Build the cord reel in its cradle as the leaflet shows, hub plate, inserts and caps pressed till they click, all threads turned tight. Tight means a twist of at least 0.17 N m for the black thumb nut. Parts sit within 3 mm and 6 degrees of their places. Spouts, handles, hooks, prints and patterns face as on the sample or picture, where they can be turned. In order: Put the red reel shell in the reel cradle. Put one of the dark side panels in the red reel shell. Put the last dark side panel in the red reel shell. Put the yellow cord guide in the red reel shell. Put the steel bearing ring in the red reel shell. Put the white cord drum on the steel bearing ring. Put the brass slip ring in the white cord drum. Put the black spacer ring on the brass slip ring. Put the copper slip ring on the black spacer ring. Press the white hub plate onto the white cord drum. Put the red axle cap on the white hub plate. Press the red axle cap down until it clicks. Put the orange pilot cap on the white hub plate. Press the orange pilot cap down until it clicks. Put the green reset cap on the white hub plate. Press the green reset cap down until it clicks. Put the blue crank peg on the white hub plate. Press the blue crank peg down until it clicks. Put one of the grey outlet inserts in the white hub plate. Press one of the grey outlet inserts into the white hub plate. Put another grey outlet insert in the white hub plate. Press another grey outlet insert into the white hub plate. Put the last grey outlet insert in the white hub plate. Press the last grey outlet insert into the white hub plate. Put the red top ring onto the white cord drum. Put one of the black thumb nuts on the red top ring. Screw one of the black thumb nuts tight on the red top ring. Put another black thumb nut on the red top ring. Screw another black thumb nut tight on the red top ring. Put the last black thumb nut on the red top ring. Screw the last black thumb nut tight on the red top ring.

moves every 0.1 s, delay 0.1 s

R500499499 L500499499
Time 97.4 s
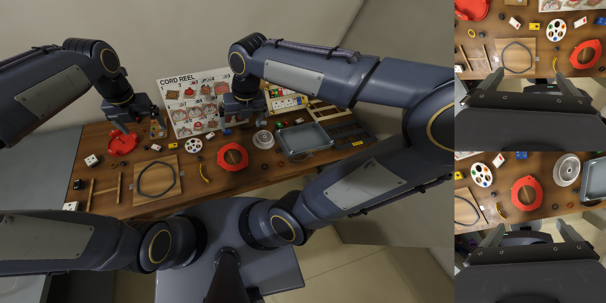C560 R509603333500600500599500516110e565531279 L430602328500600500599500517110e417531252

R500497499 L500497499
R500491499e500492500 L501491499e500492500
R501484499e500483500 L501483499e500483500
R501477499e500478500 L501476499e500478500
R501475499e500479500 L500474499e500479500
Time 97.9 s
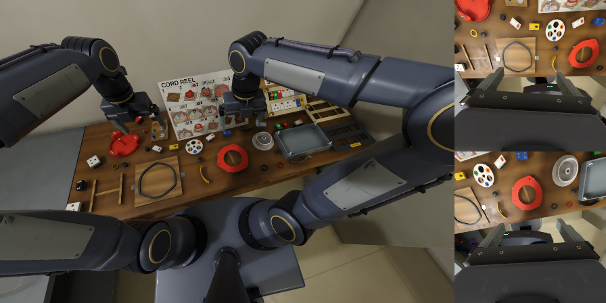C560 R509602333500600500599500517110e565532279 L430601328500600500599500517110e417533251

R500475499e500480500 L500476499e500480500
R500479499e500480500 L500480499e500480500
R500481499e500480500 L500481499e500480500
R500480499e500480500 L501480499e500480500
R500479499e500480500 L501479499e500480500
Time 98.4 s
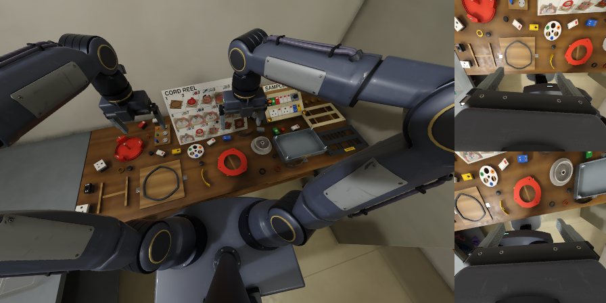C560 R509601333500600500599500517110e565532279 L430600328500600500599500517110e417532251

R500482499e500480501 L501482499e500480500
R501489499e500482501 L500489498e500482501
hold
hold
hold
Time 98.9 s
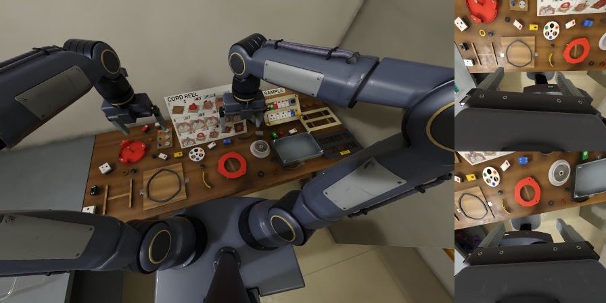C560 R510603333500600500599500517110e565531279 L430602328500600500599500517110e417531252

hold
hold
L497503501
L491508504
L482516507500499500500
L474524510
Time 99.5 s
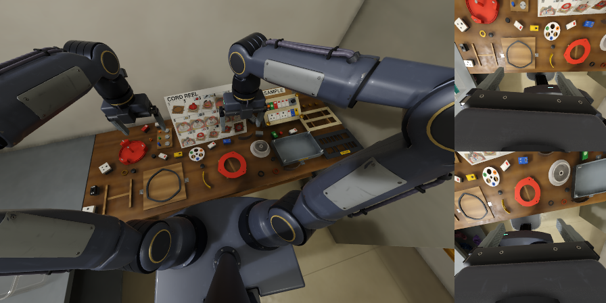C560 R510603333500600500599500517110e565531279 L428604329500600500599500516110e417532253

L469530513500499500500
L466532514500498500460
L464533515501498501460
L464533515501498501460
L465533515500498500460
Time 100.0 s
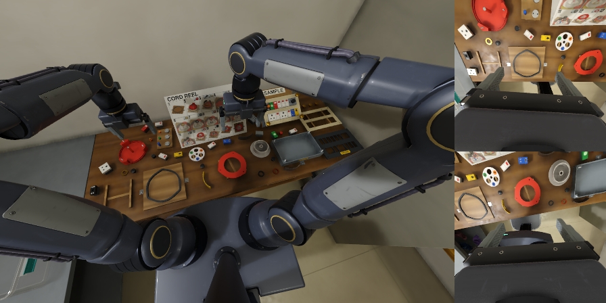C560 R510603333500600500599500517110e565531279 L411620337500600500598500519104e415534263

L465533515501499500460
L465534515501499501460
L464534515500498501500
L464534516500498500500
L464534516501498500500
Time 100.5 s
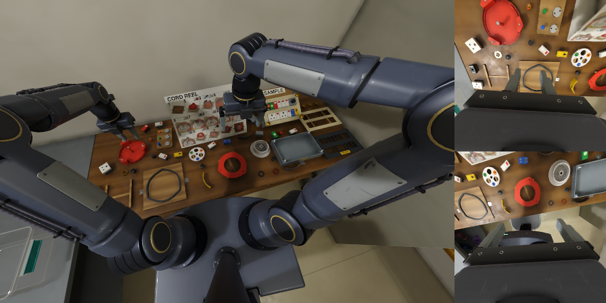C560 R510603333500600500599500517110e565531279 L391640345500600499597500523036e408543279

L464534516
L465533515501499501500
L464534515501498501500
L464534516
L468532515500499500500
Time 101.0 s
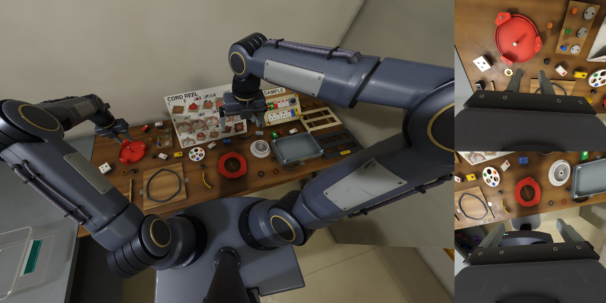C560 R510603333500600500599500517110e565531279 L371659354500600500597500526036e399559293

L471530513500498500500
L481525508
L493518503
L499511501
L501506500
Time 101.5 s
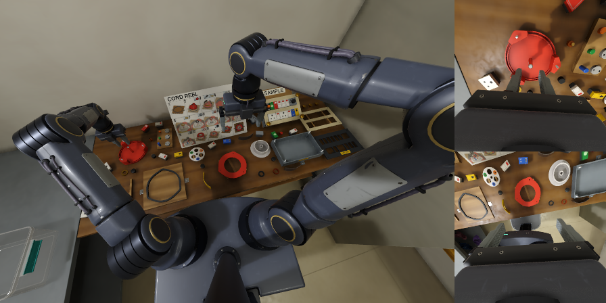C560 R510603333500600500599500517110e565531279 L358674360501600500596500528036e392576301

hold
L501500499
hold
hold
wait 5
L502498498
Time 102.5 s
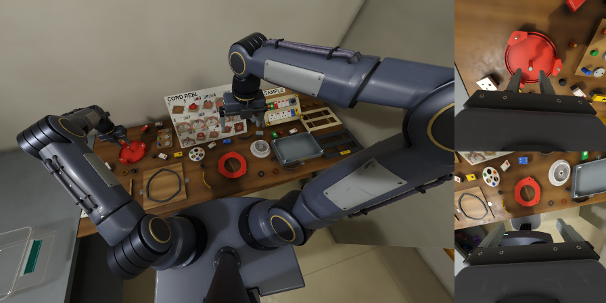C560 R510603333500600500599500517110e565531279 L358676360500600500596500528036e392577302

hold
hold
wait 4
L501502500
L501507500
L501515499
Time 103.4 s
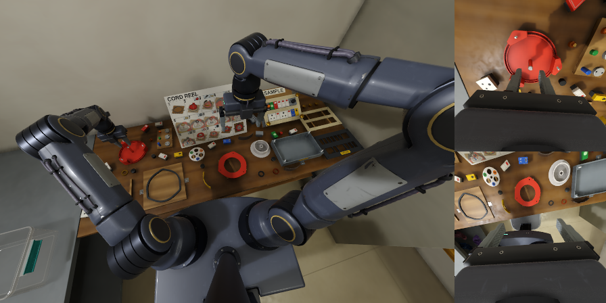C560 R510603333500600500599500517110e565531279 L358677360500600500596500528036e392577302

L500521499
L500522499
L501518500
L501513500
L501508499
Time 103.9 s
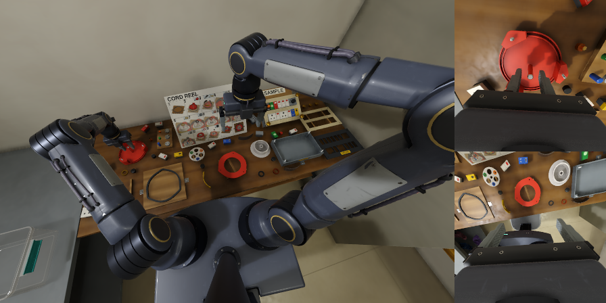C560 R510603333500600500599500517110e565531279 L358687360500600500596500528036e391583304

hold
L501500499
L501499499500500500472
hold
hold
hold
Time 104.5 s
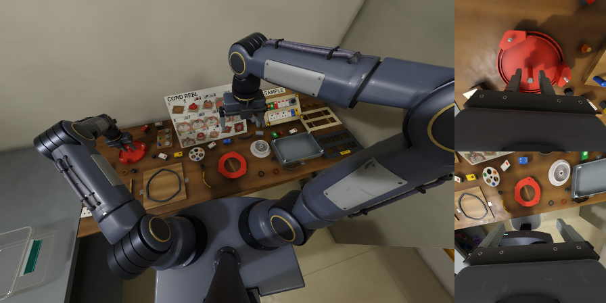C560 R510603333500600500599500517110e565531279 L358689360500600500596500528036e391585305

hold
hold
hold
L501499499501500501495
hold
L501499499500500500500
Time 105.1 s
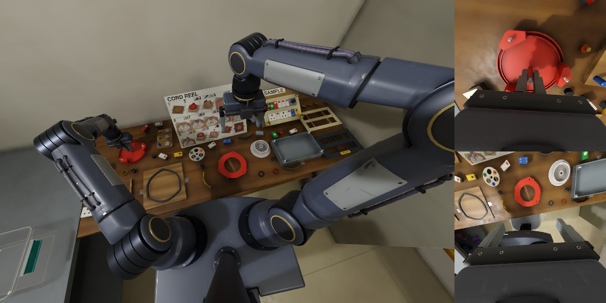C560 R510603333500600500599500517110e565531279 L358689360500600500596500528011e391585305

hold
L500499500
hold
L501498500
L501493499
L501484499
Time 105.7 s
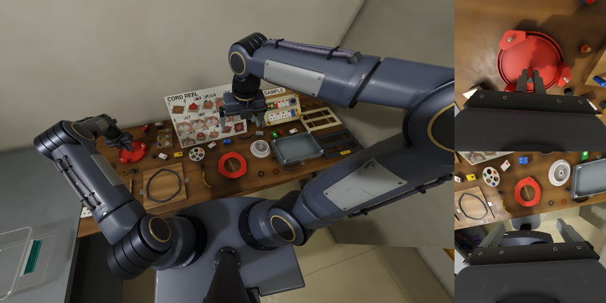C560 R510603333500600500599500517110e565531279 L359689360500600500596500528011e391585305

L501470499
L502460498
L507462493
L513469488500501500500
L516480486500504500500
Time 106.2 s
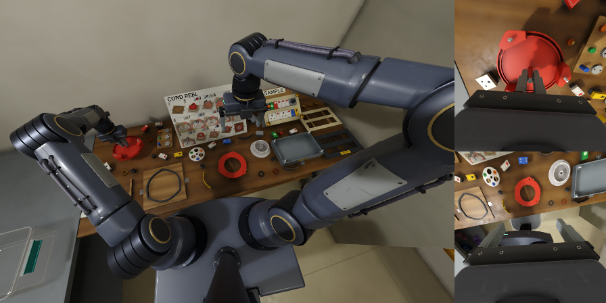C560 R510603333500600500599500517110e565531279 L360673358500600500596500527011e393574301

L517488484500506500500
L525494477500508500500
L534497470500510500500
L539498465500510500500
L541498463499510500500
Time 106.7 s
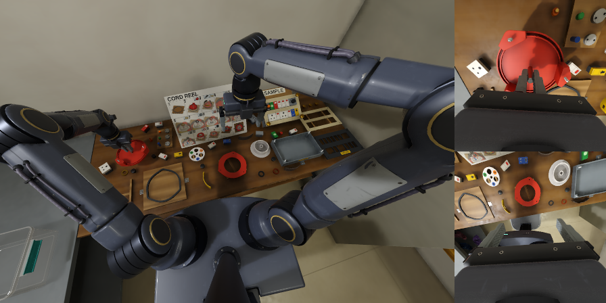C560 R510603333500600500599500517110e565531279 L374669346500600501599500513011e397560292

L541499462499511500500
L542499463500511500500
L542499463500510499500
L541498463499510499500
L539498464499510500500
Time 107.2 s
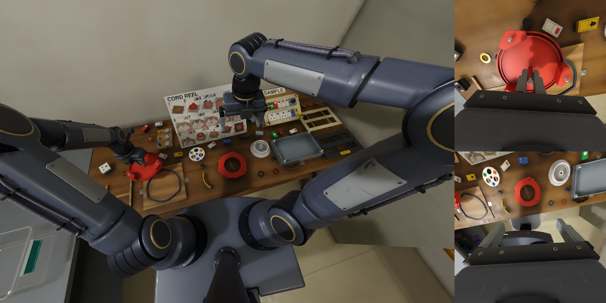C560 R510603333500600500599500517110e565531279 L396669326500600501600500493011e404547282

L537499466500510500500
L529500474500509500500
L520502481499508500500
L515507486499505500500
L513512488500502499500
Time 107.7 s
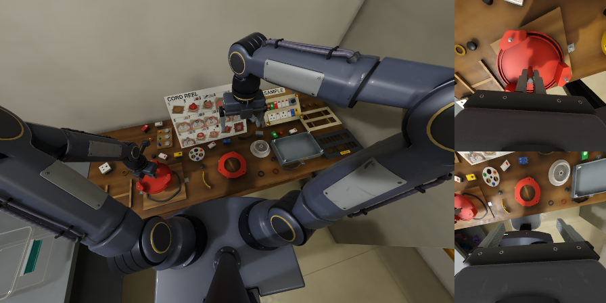C560 R510603333500600500599500517110e565531279 L412670312500600500597500477011e410541277

L510517491
L506520494500500500500
L503516497
L501509499
L500505500
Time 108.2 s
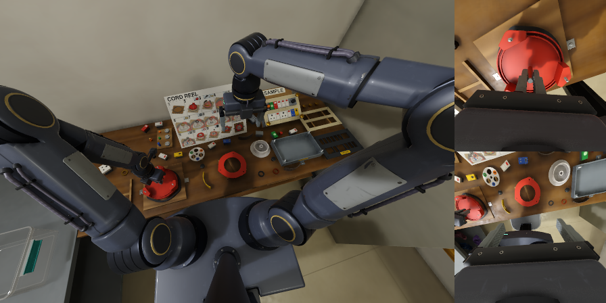C560 R510603333500600500599500517110e565531279 L416679309500600500597500476011e412545287

R500499498 L500503499
L500502500
hold
hold
hold
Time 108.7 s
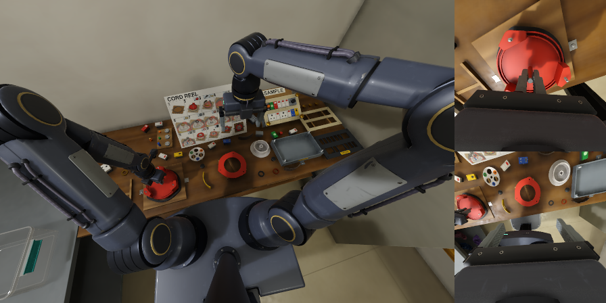C560 R509603333500600500599500517110e565531279 L415681309500600500597500476011e412547289

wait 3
L501500498
L501502498
L500503498
L500503499
L500503500
L501502500
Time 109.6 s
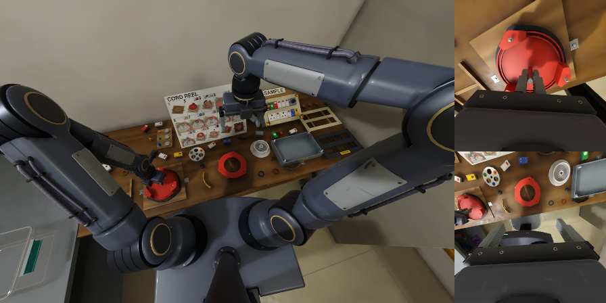C560 R509603333500600500599500517110e565531279 L415683309500600500597500476011e412548291

L501501499
L501501499
L501501499
L500501499
L500502499
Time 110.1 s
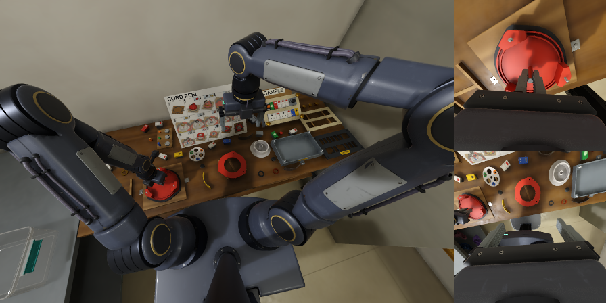C560 R509603333500600500599500517110e565531279 L416684309500600500597500476011e412549293

L500503499
L501503499
L501502499
hold
L500500499
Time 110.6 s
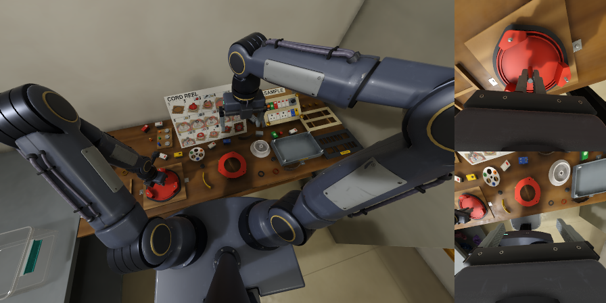C560 R509603333500600500599500517110e565531279 L416686309500600500597500476011e413550295

hold
hold
L500501499500500500515
hold
hold
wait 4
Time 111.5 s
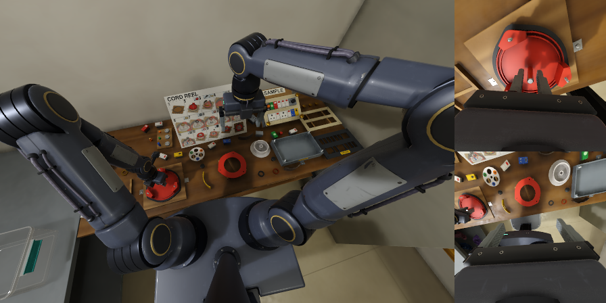C560 R509603333500600500599500517110e565531279 L415687309500600500597500476026e413551295

hold
R505503499500502500500 L501493499
R510507499500505500500 L500485499
R517514498500509500500 L500474499
R524520498500513500500 L500466500
R531525499501516500500 L498466502
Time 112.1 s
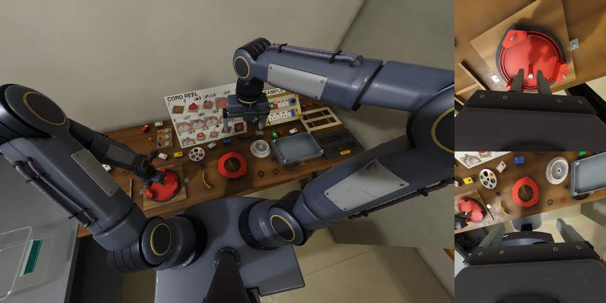C560 R513606333500600499600500509110e566531277 L415681309500600500597500476026e412546288

R535528499501518500500 L495471503
R535529499500518500500 L493477504500497500500
R535530499500518500460 L492480506500493500500
R535530499500518500460 L486474511500490500500
R535529498500519500460 L480465515500488500500
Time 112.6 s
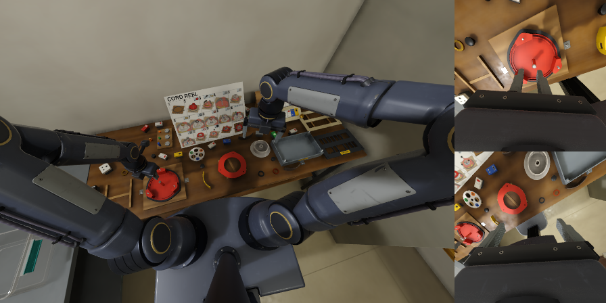C560 R531622333500600500597500477110e570531273 L412666311500600500598500481026e411539273

R535528498500519500460 L477460517500487500500
R535528499501518500460 L476459518500486500500
R535529499501518500460 L475459519500486500500
R535529498500518499465 L475458519500486501500
R535529498500518499500 L475458518500487501500
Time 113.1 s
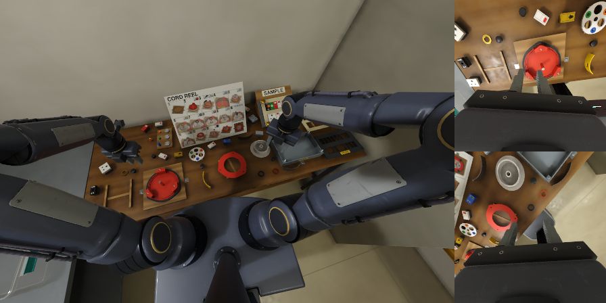C560 R550638333499600500583501444047e571532274 L400645321500600500600500506026e411535262

R536529499500519500500 L476459518501487500500
R535529499500518500500 L478463516500488500500
R534529499501518500500 L481468514500489500500
R534528499501518500500 L486477510500492500500
R534527498500518499500 L491486505500495500500
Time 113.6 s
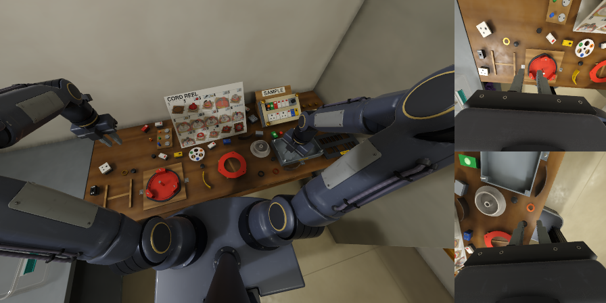C560 R569655332499600500559500419026e571534284 L387624330500600500596500529026e412535262

R529523498500515499500 L496494502
R522519499500513500500 L499498500
R515514499500512500500
R511510499501511500500
R508508499501507500500
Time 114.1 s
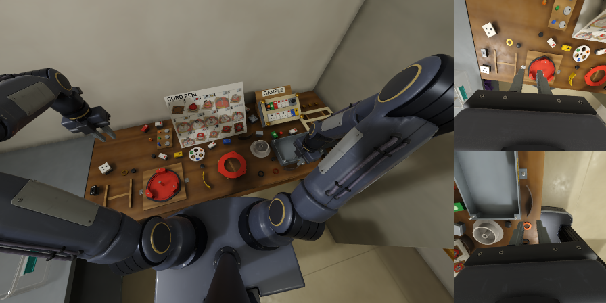C560 R583667332500600500533500406026e574539296 L385620332500600500594500533026e411535263

R508512499500504499500
R509521500
R510528499500501500500
R508527499
R503520499
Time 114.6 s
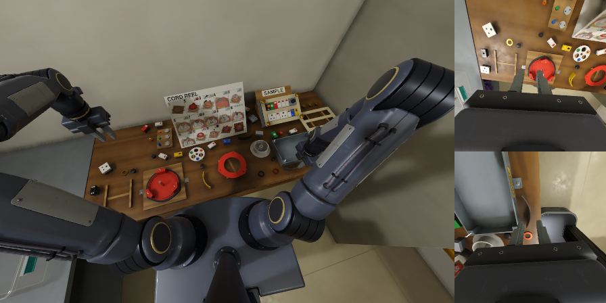C560 R589677332500600500526500403026e578546304 L385620332500600500594500533026e412535263

R501512499
R500505499
R500502500
hold
R500500499
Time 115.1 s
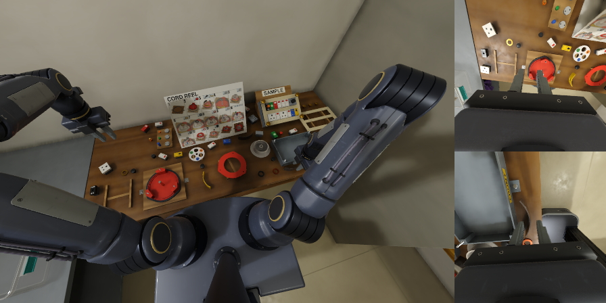C560 R589683332500600500526500403026e580550309 L385620332500600500594500533026e412535263

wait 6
R500499499 L499500499
hold
hold
R500499499
hold
hold
hold
hold
hold
R500504499500499500500
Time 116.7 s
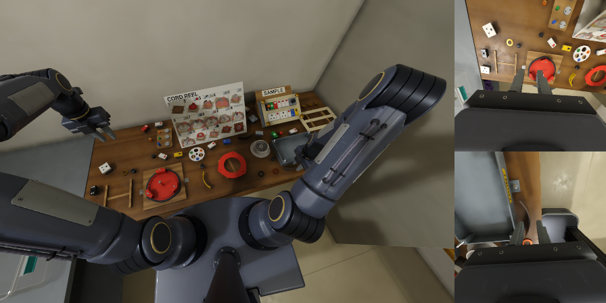C560 R589683332500600500526500403026e580550309 L385620332500600500594500533026e411535263

R499510499
R500517499
R500521499
R500517499
R500510499
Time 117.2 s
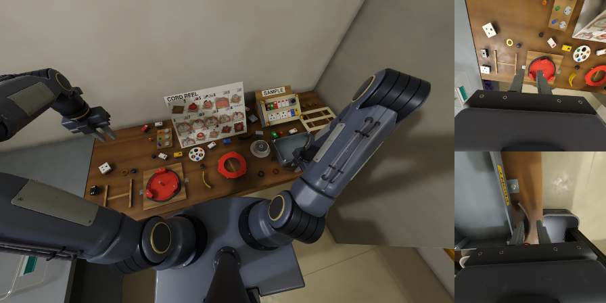C560 R589690332500600500527500404026e582556314 L385620332500600500594500533026e411535263

R500505499
hold
R500499500
R500499500500500500474
hold
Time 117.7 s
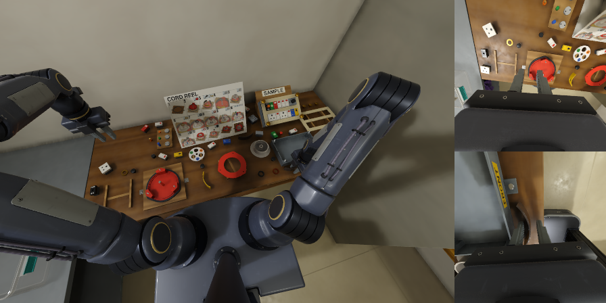C560 R589693332500600500526500404026e582558316 L385620332500600500594500533026e411535263

hold
hold
hold
hold
hold
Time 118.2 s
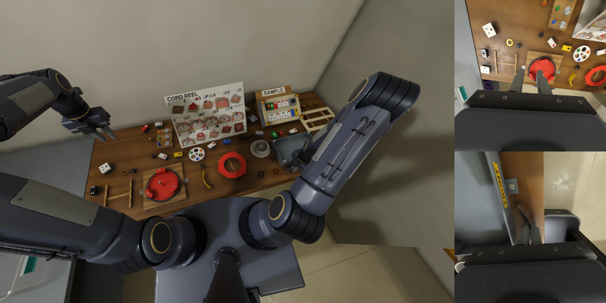C560 R589693332500600500526500404003e582558316 L385620332500600500594500533026e411535263

hold
R500493499
R500485499
R499473499
R498464498
R491463498
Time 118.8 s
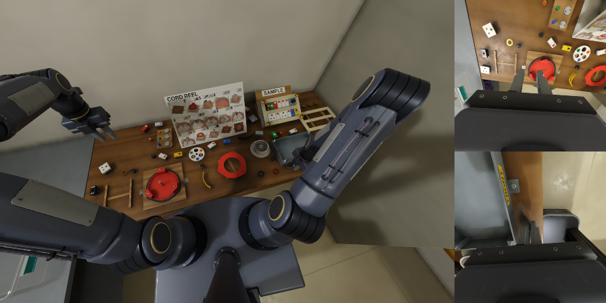C560 R589687332500600500526500404003e580553312 L385620332500600500594500533026e411535263

R484470498
R484482498500498500500
R488491499500496500500
R489496499500492500500
R485497498500489500500
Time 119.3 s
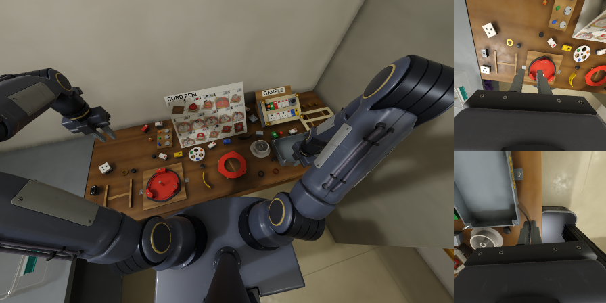C560 R583674331500600500529500404003e574543303 L385620332500600500594500533026e412535263

R477498497500487500500
R470498498500487500500
R460498497500485501500
R454498496500483501500
R450499496500481500500
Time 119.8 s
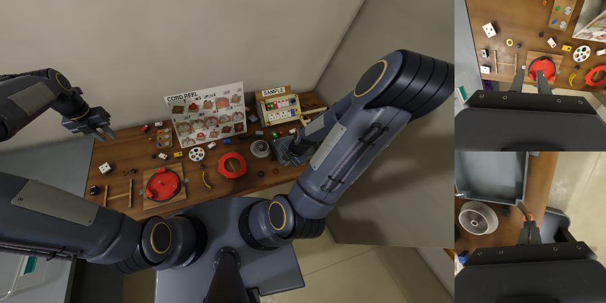C560 R569673331500600500551500414003e567541303 L385620332500600500594500533026e412535263

R450499496500481500500e475498507
R450498496500481501500
R450498496500481501500
R451499496500482500500
R450499496500481500500
